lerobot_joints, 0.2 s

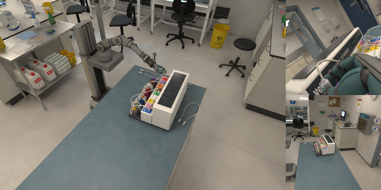R joints -3 55 -15 57 57 -17 42, 799 -99 1071, 95 25 -18, 26 -97 1, 8, tips 13 29 104, 21 49 105, 6 49 105. Torso joints 525. Base. Camera 1196 -1188 1977, -34 60 -72, 88 48 -1
{"j1.pos": -2.9, "j2.pos": 54.8, "j3.pos": -15.1, "j4.pos": 57.2, "j5.pos": 57.5, "j6.pos": -17.0, "j7.pos": 41.6, "grip.pos": 10, "thumb_x.pos": 12.9, "thumb_y.pos": 28.6, "thumb_z.pos": 104.1, "index_x.pos": 20.7, "index_y.pos": 49.3, "index_z.pos": 105.4, "middle_x.pos": 5.7, "middle_y.pos": 49.4, "middle_z.pos": 105.2, "t1.pos": 525.3, "forward.pos": 0.0, "left.pos": 0.0, "turn_left.pos": 0.0}

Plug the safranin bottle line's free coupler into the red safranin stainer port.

{"j1.pos": -1.6, "j2.pos": 63.0, "j3.pos": -13.9, "j4.pos": 49.7, "j5.pos": 55.7, "j6.pos": -18.5, "j7.pos": 43.6, "grip.pos": 0, "thumb_x.pos": 15.9, "thumb_y.pos": 44.6, "thumb_z.pos": 98.1, "index_x.pos": 17.7, "index_y.pos": 39.3, "index_z.pos": 101.4, "middle_x.pos": 5.0, "middle_y.pos": 42.3, "middle_z.pos": 102.0, "t1.pos": 525.3, "forward.pos": 0.0, "left.pos": 0.0, "turn_left.pos": 0.0}
